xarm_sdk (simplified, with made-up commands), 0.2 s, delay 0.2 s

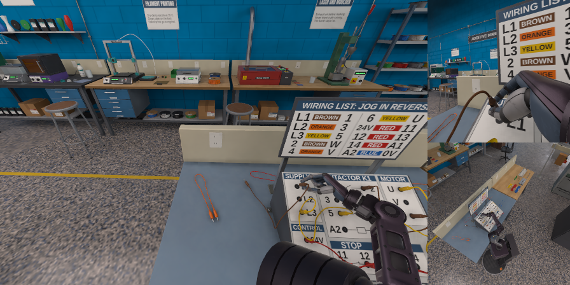R 165 -555 225, 79 36 -51, 60 -62 51, 3, tips 12 28 105, 14 49 105, 6 38 53, -9 36 47, -19 35 43. Base. Head -43 35. Camera 112 -64 670, 60 -56 -58, -69 -73 0
arm.set_servo_cartesian([165.4, -555.0, 224.7, 135.0, -44.4, 79.4])
arm.set_gripper_position(29)
arm.move_thumb(12.0, 28.0, 104.5)
arm.move_index(14.2, 48.6, 105.4)
arm.move_middle(5.7, 38.1, 52.6)
arm.move_ring(-8.5, 35.8, 47.2)
arm.move_little(-18.7, 35.0, 42.9)
base.move(0.0, 0.0, 0.0)
head.move(-43.2, 35.1)

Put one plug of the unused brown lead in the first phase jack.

arm.set_servo_cartesian([167.0, -555.8, 224.8, 135.0, -44.3, 79.4])
arm.set_gripper_position(0)
arm.move_thumb(13.6, 37.8, 102.3)
arm.move_index(15.3, 39.4, 102.2)
arm.move_middle(5.6, 38.1, 52.5)
arm.move_ring(-8.6, 35.9, 47.1)
arm.move_little(-18.4, 35.0, 42.8)
base.move(0.1, 0.0, 0.0)
head.move(-43.1, 35.1)
